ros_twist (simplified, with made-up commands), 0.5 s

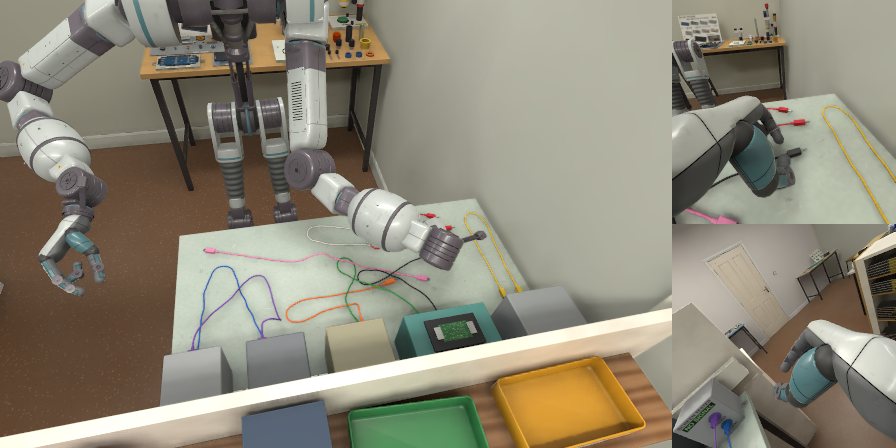R 608 -394 161, 74 51 -44, 57 -82 1, 12, tips 22 35 153, 23 80 155, 8 55 93. L 571 524 28, -5 46 -89, 99 11 0, 11, tips 24 -36 133, 26 -80 135, 9 -54 92. Base. Camera 1180 28 943, -63 17 -76, 21 98 4

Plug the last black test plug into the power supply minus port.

right_twist: {linear: {x: 0.000, y: 0.000, z: 0.000}, angular: {x: 0.00, y: 0.00, z: 0.00}}
right_gripper: {position: 0.012}
right_thumb: {thumb_x: 0.000, thumb_y: 0.000, thumb_z: 0.000}
right_index: {index_x: 0.000, index_y: 0.000, index_z: 0.000}
right_middle: {middle_x: 0.000, middle_y: 0.000, middle_z: 0.000}
left_twist: {linear: {x: -0.010, y: 0.035, z: -0.049}, angular: {x: 0.00, y: 0.00, z: 0.02}}
left_gripper: {position: 0.011}
left_thumb: {thumb_x: 0.000, thumb_y: 0.000, thumb_z: 0.000}
left_index: {index_x: 0.000, index_y: 0.000, index_z: 0.000}
left_middle: {middle_x: 0.000, middle_y: 0.000, middle_z: 0.000}
cmd_vel: {linear: {x: 0.000, y: 0.000}, angular: {z: 0.000}}
